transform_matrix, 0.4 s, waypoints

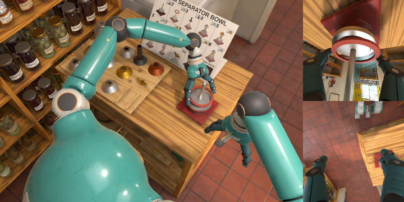R 386 -195 1075, 0 0 -100, 0 100 0, 126, tips 0 -75 146, 12 74 147, -12 74 147. L 564 48 891, -19 -57 -80, 97 -24 -6, 112, tips 0 65 147, 12 -57 149, -12 -72 147. Base. Camera 16 -271 1814, 34 40 -85, 77 -64 0
right matrix: -1.000 0.001 0.000 0.386 0.001 1.000 0.001 -0.195 0.000 0.001 -1.000 1.075; gripper: 0.126; thumb: 0.000 -0.075 0.146; index: 0.012 0.074 0.147; middle: -0.012 0.074 0.147
left matrix: 0.154 0.970 -0.188 0.564 0.786 -0.236 -0.571 0.048 -0.599 -0.060 -0.799 0.891; gripper: 0.112; thumb: 0.000 0.065 0.147; index: 0.012 -0.057 0.149; middle: -0.012 -0.072 0.147
base: 0.000 0.000 0.000

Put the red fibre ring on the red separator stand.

right matrix: -1.000 0.000 0.000 0.386 0.000 1.000 0.001 -0.195 0.000 0.001 -1.000 1.075
left matrix: 0.154 0.970 -0.187 0.558 0.786 -0.235 -0.572 0.046 -0.599 -0.059 -0.799 0.885; gripper: 0.097; thumb: 0.000 0.061 0.148; index: 0.012 -0.051 0.149
